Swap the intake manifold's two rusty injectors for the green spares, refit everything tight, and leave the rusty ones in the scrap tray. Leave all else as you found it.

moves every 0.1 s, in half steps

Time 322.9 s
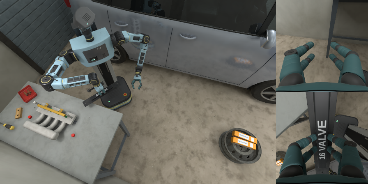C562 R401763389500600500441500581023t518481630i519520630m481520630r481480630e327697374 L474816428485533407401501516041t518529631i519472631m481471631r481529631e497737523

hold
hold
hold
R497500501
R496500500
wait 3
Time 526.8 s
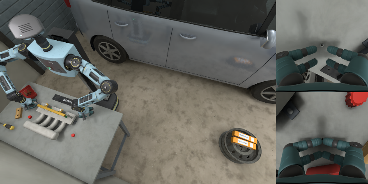C562 R236784366500600500416500445000t519493609i519509609m481506608r481494608e207691426 L372779343500600500406500467020t519518609i519482609m481481609r481518609e439692360

L498534511499506502500
L499532509
L500526507
L501516506500502500500t500495500i500505500m500505500r500495500
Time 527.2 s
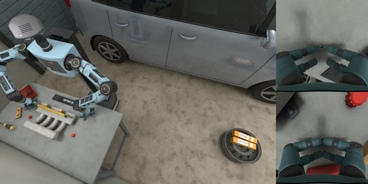C562 R236784366500600500416500445000t519493609i519509609m481506608r481494608e207691426 L372785344499600500405500469020t519518609i519482609m481481609r481518609e438694359

hold
L502502501t500495500i500505500m500505500r500495500
Lt500495500i500505500m500505500r500495500
Lt500495500i500505500m500505500r500495500
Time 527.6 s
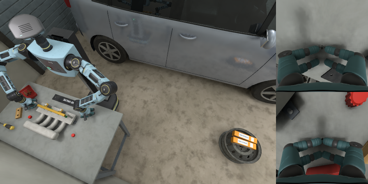C562 R236784366500600500416500445000t519493609i519509609m481506608r481494608e207691426 L372786344500600500405500470009t519512609i519487609m481487609r481513609e438695359

Lt500495500i500505500m500505500r500495500
Lt500499500i500501500m500505500r500495500
Lt500501500m500505500r500495500
Lt500499500i500502499m500501500r500500499
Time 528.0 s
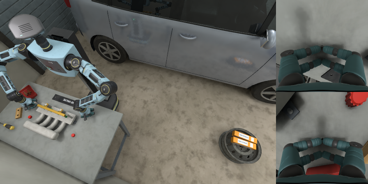C562 R236784366500600500416500445000t519493609i519509609m481506608r481494608e207691426 L372786344500600500405500470004t519510609i519489610m481493610r481507609e438695359

Lt500497499i500505497m500502498r500498498
Lt500496498m500502497r500498497
Li500505497m500503497r500497498
L502500501
L502496501
